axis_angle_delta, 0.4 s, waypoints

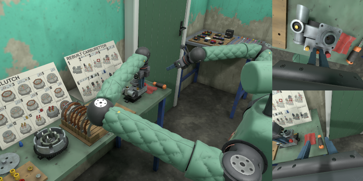R 666 -342 1016, 79 -1 -62, -1 -100 0, 48. L 749 -143 936, 0 0 -100, 5 -100 0, 11. Base. Camera 49 835 1626, 52 -68 -52, -79 -61 2

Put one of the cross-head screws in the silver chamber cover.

right position: 0.0 0.0 0.0
left position: 0.0 0.0 -0.1; rotation: 0.01 0.01 -1.00 29.1; gripper: 0.0
base: 0.0 0.0 0.0
